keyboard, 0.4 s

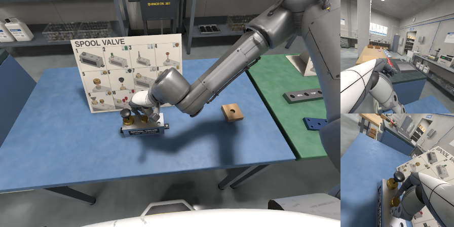R -100 497 339, 0 100 0, -89 0 46, 14, tips 15 28 135, 16 68 136, 7 47 80, -10 43 71. L -545 247 232, -14 66 74, 98 17 3, 104, tips 9 10 133, 25 -112 135, 6 -113 135, -11 -113 131. Base. Head -6 54. Camera 577, 0 81 59, 100 0 0

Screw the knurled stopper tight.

R> f1 w1 e17 x14 thumb 1 12 -4 index 2 -11 -4 middle 0 0 -5 ring 0 0 -5
